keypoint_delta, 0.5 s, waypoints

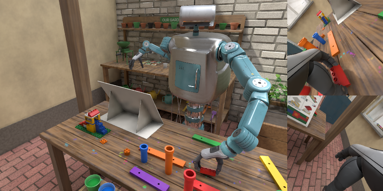R -71 436 1656, -1 100 1, -90 0 -44, 96, tips 15 -12 123, 21 106 124, 4 106 125. L 266 616 608, 0 100 0, 93 0 -36, 57, tips 15 -11 124, 24 -83 125, 6 -84 125. Base. Camera 654, -1 40 92, 100 2 0

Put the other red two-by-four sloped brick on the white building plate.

R500500500t500500500 L500394500487500505514500495t504459489i498523496m499521495 B500500500
